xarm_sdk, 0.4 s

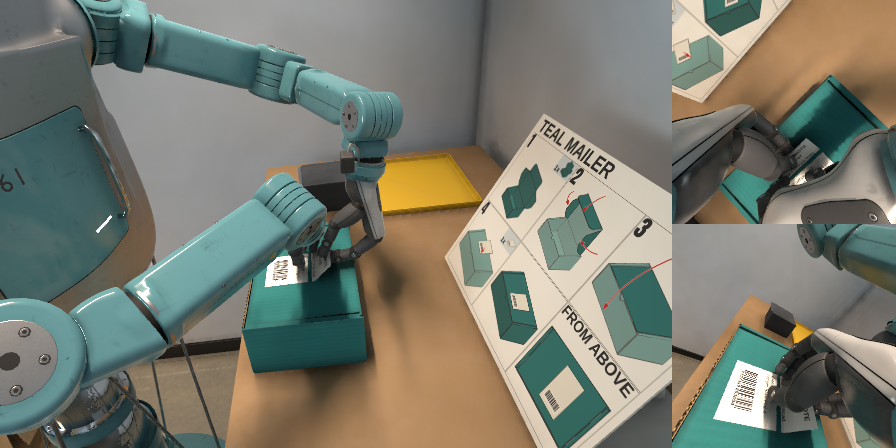R 368 181 104, -17 21 -96, 0 98 21, 20, tips 16 31 123, 21 66 125, 5 66 125. L 411 179 109, -71 -25 -66, -64 -14 75, 0, tips 15 -40 123, 20 -51 124, 4 -50 125. Base. Camera 603 -369 512, -26 82 -52, 96 25 -9
right.set_servo_cartesian([368.1, 181.0, 104.1, 167.4, -9.7, -177.6])
right.set_gripper_position(178)
right.move_thumb(15.5, 30.6, 123.1)
right.move_index(21.3, 66.0, 125.0)
right.move_middle(4.6, 65.5, 125.4)
left.set_servo_cartesian([411.3, 179.3, 108.9, 131.1, -3.5, -74.0])
left.set_gripper_position(0)
left.move_thumb(15.1, -39.5, 123.4)
left.move_index(20.3, -50.7, 123.8)
left.move_middle(4.2, -50.0, 124.7)
base.move(0.0, 0.0, 0.0)

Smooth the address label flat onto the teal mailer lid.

right.set_servo_cartesian([365.6, 179.0, 92.8, 167.6, -9.9, -177.6])
right.set_gripper_position(152)
right.move_thumb(15.4, 27.7, 124.8)
right.move_index(21.3, 65.5, 125.8)
right.move_middle(4.6, 66.2, 125.2)
left.set_servo_cartesian([411.3, 179.2, 108.0, 131.0, -3.6, -74.1])
left.move_thumb(15.1, -50.5, 119.4)
left.move_index(20.0, -44.5, 121.2)
left.move_middle(4.3, -45.0, 122.7)
base.move(0.1, 0.1, 0.0)
